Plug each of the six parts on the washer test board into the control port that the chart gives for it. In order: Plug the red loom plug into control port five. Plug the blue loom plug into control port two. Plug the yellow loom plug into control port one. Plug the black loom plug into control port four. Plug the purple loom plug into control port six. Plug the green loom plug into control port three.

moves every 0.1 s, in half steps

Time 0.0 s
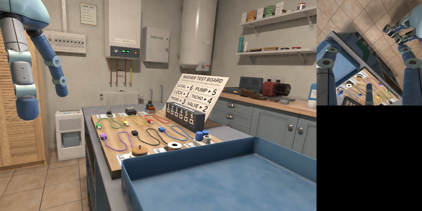C512 R451511308500600500429500570142t500418647i571541647m429541647e375406323

hold
B502502498
B507506492
B515512483
B522519475
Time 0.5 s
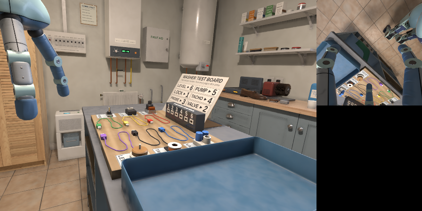C512 R450511310500600500431500573142t500418647i571541647m429541647e375406326

B529524468
B534528463
B538531458
B540532456
B540532456
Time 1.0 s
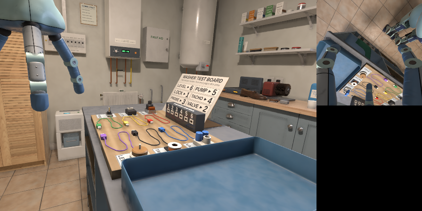C512 R451511320500600500443500582142t500418647i571541647m429541647e378406346

B540533455
B538531457
B535528461
B529524468
B524520473
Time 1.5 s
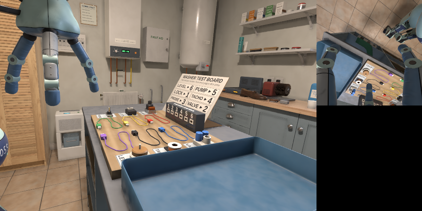C512 R452511329500600500455500589142t500418647i571541647m429541647e384406366

B517514481
B510508489
hold
hold
hold
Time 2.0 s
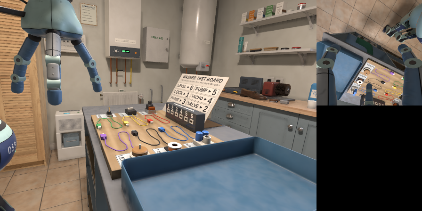C512 R453511330500600500458500591142t500418647i571541647m429541647e387406371

hold
hold
hold
hold
hold
R500508500e500508500
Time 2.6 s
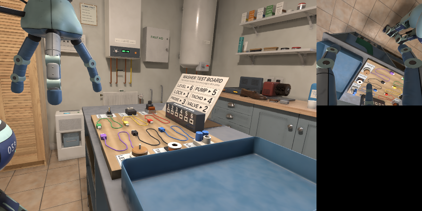C512 R453511330500600500458500591142t500418647i571541647m429541647e387406370

R498522499e499522502
R496536499e498540503
R497546498500500500500e499550504
R500552500e503552502
R502546501e502548501
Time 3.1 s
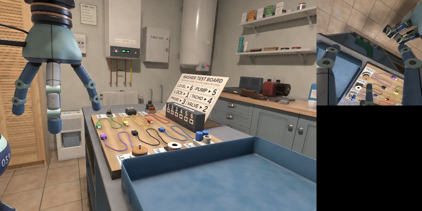C512 R452523330499600500458500591142t500418647i571541647m429541647e387416371

R503540502e499542502
R502538501e499542502
R500538500e499542502
R500540500e500542503
R502540501e500542503
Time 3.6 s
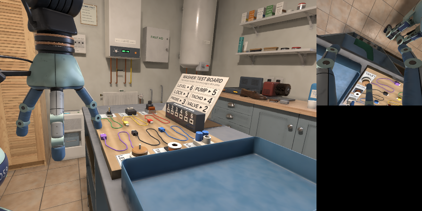C512 R453534330500600500458500591142t500418647i571541647m429541647e387428371

R502536501e500540503
R500524500e496534505
R500512500e498520503
hold
hold
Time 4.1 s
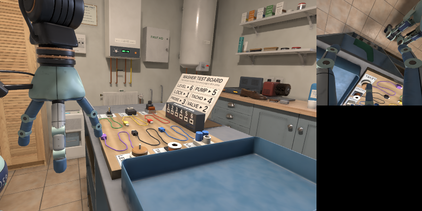C512 R453538331500600500458500591142t500418647i571541647m429541647e386435372

hold
hold
R500500500t500503499i498499499m502499499
Rt500508502i489494503m511494503
Rt500524507i480488506m520488506
Rt500526506i480488505m520488505
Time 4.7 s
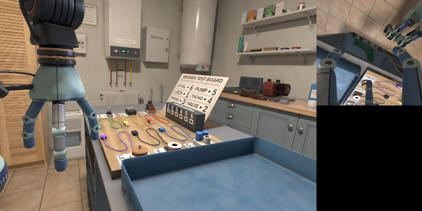C512 R453538331500600500458500591115t500435651i557533651m443533651e387435372

Ri480488503m520488503
Rt500509500i479488501m521488501
Rt500507499i480489499m520489499
Rt500507498i480489497m520489497
Rt500510497i481489496m519489496
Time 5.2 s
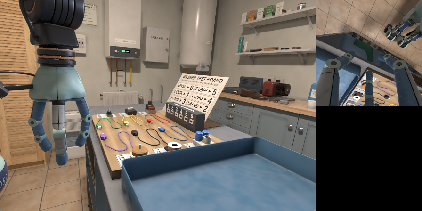C512 R453538331500600500458500591055t500454651i526515651m474515651e387435372

Rt500511496i484491496m516491496
Rt500510496i487492497m513492497
hold
R500502503500502500500
R506506522497510498500i498499499m502499499
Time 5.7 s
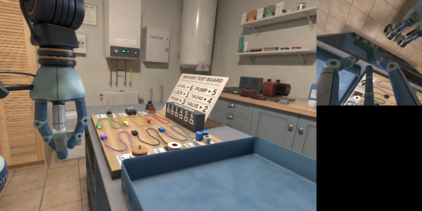C512 R453538331500600500459500591023t500466647i511506647m489506647e387435372

R513510545494518495500
R518514566492526494500
R521516581492532491500
R524514594492536491500
R528510599492536491500
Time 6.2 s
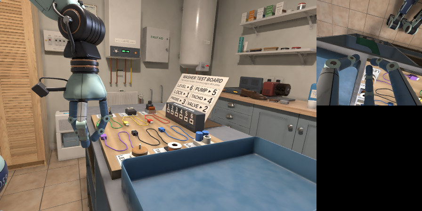C512 R459542352505599490486510599022t500466647i510506646m490506646e384434378

R528508602493536490500
R528506602494536488500
R528504602494536488500
R528504602494536488500
R528504602495534486500
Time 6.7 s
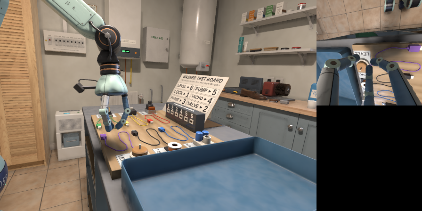C512 R467543380511597480520517596022t500466647i510506646m490506646e386435385

R529502600496534485500
R529502600496534485500
R528502602496534485500
R529502600496532485500
R530502603495532484500
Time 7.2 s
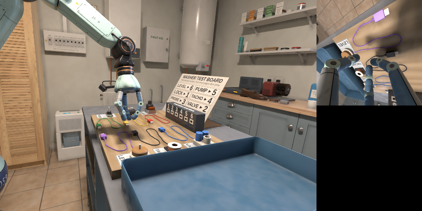C512 R475544407517594471551517584022t500466647i510506646m490506646e394440394

R530502603496532482500
R528502602498532483500
R528502602499530482500
R529502600499530482500
R528504602499528482500
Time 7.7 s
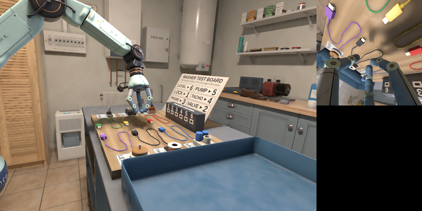C512 R483544435522590462575509565022t500466647i510506646m490506646e403451409

R527506601497528480500
R526508598499526482500
R524512588499520484500
R520516573500516487500
R516518558500510490500
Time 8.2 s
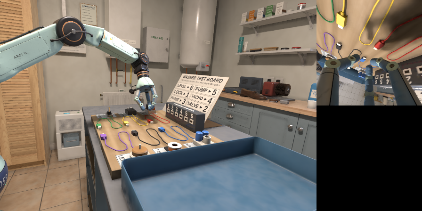C512 R490547458526586456588499548022t500466647i510506646m490506646e411470426

R513516542499506494500
R509514532500504497500
R505512516
R501510506501500498500
R500504500
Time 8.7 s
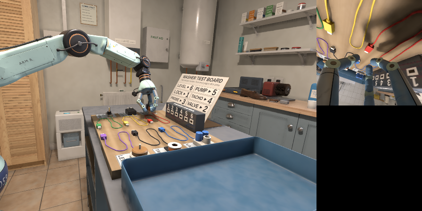C512 R491551464526585455589497546022t500466647i510506646m490506646e413479432

hold
hold
R506532502
R512562504498502499500
R510560503
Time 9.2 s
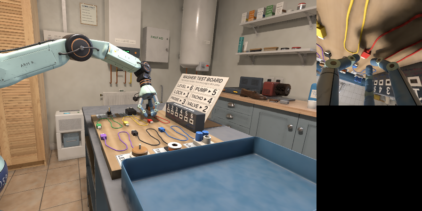C512 R492559464526585454589497545022t500466647i510506646m490506646e415483433

R504538501500500500500
R500518500
R500512500
hold
R500502500
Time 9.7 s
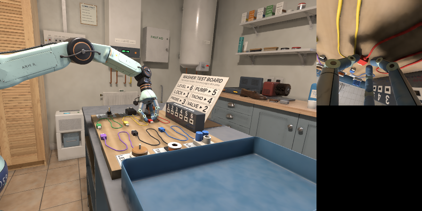C512 R493563464526585454589497545022t500466647i510506646m490506646e416486434

hold
Ri501501501
Rt500506500i497498500m504498500
hold
R500502500t500506500i496498500m504498500
Ri496498500m504497500
Rt500507497i493495495m508495495
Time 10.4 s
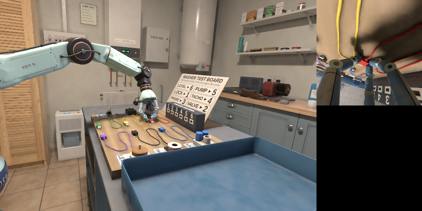C512 R493563464526585454589497545014t500471647i507505647m493504647e415486434

Rt500519492i479487484m522487483
Rt500530485i469481469m532482468
Rt500531483i467481466m533481466
Rt500531483i467481467m533481466
Rm533481467
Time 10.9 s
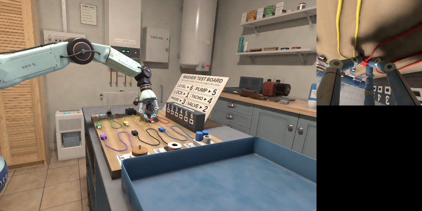C512 R493563464526585454589497545009t500474646i505503645m495503645e415486434

hold
Rt500530484
R500498500
R501486498500498500500
R506472499500496503500
R516464502500492503500
R531464506502490504500
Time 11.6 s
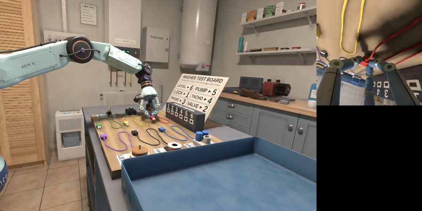C512 R494558464527586456588498548009t500474646i505503645m496503645e416485433

R550470507504486505500
R564474506504478505500
R568480484505464506500
R562488462508454509500
R550492445508450509500
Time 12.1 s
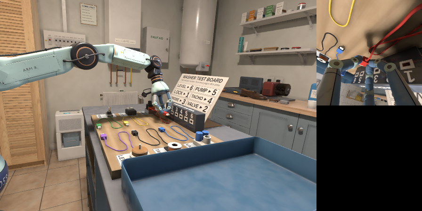C512 R510552462531589468572500570009t500474646i505503645m496503645e422489429

R536498439507448508500
R524500443506444505500
R516500449507444500500
R509502459506442499500
R505504466505440496500
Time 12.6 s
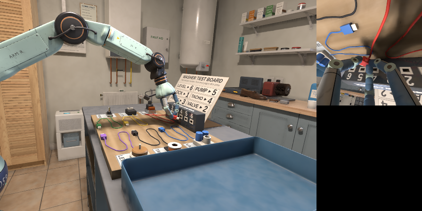C512 R517552448539592491527498596009t500474646i505503645m496503645e419469413

R502504474503442492500
R499504479502442491500
R495504484501444488500
R496504485501450488500
R498504486500458487500
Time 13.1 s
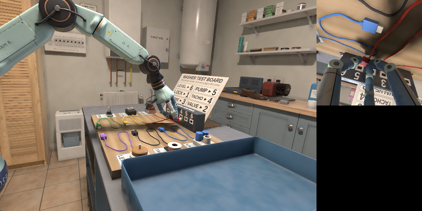C512 R517553443545588515475496597009t500474646i505503645m496503645e415459403

R499504492500468490500
R502504497499476492500
R507502500500482493500
R509502502501490496500
R509500502
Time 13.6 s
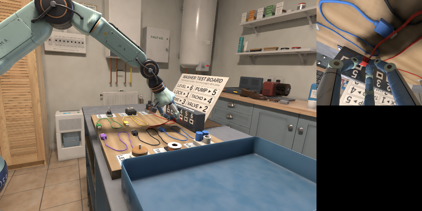C512 R518554442548584525456499590009t500474646i505503645m496503645e416458401

hold
R502500501
hold
hold
R507500500506494499500
R514500498510488497500
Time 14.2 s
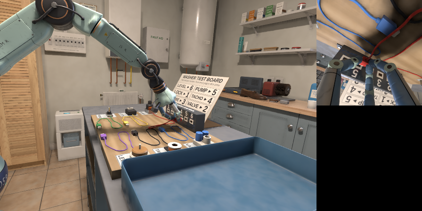C512 R519554443548584527454497589009t500474646i505503645m496503645e416459401

R516500499507492498500
R512500501
R509500504
R509498504
R508498503
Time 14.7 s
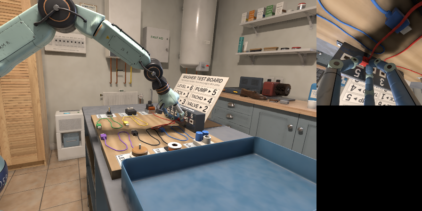C512 R523554443547582531451495587009t500474646i505503645m496503645e419461400

R506500505
R511502506
R512502507
hold
R510502507
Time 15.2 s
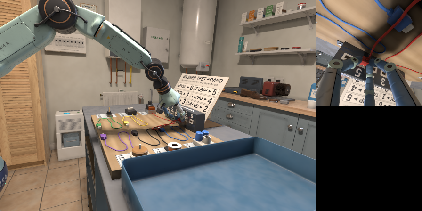C512 R523554443547583531451495587009t500474646i507502645m497503645e419462400

R510502507501498498500
hold
hold
R504502505508502503500
R499500502512502507500
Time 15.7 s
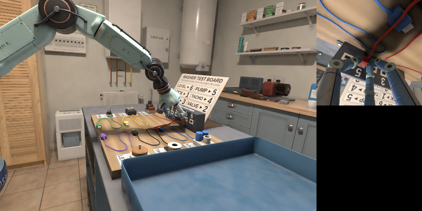C512 R523553443546582533452493587009t500474646i507503645m497503645e419462400

R503500502
R506500505504500501500
R510500507
R512500507
hold
